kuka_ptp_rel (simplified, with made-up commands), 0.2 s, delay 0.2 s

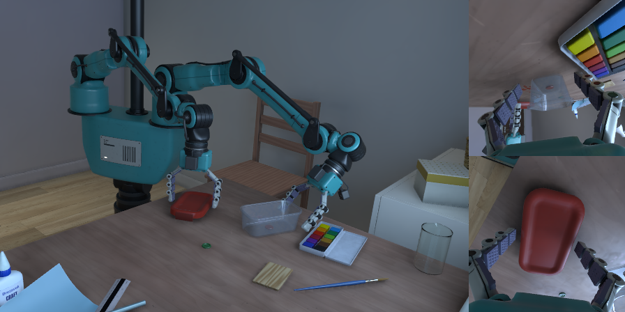R joints -57 73 113 -2 88 52, 453 443 13, 5 1 -100, -8 100 0, 116. L joints 66 78 117 38 105 -109, 444 731 22, 44 -49 -76, 74 67 0, 106. Torso joints 98. Camera 1529 848 543, -92 -25 -31, -28 96 7

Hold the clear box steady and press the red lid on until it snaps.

R: GRIP(91.9)
L: GRIP(74.4)
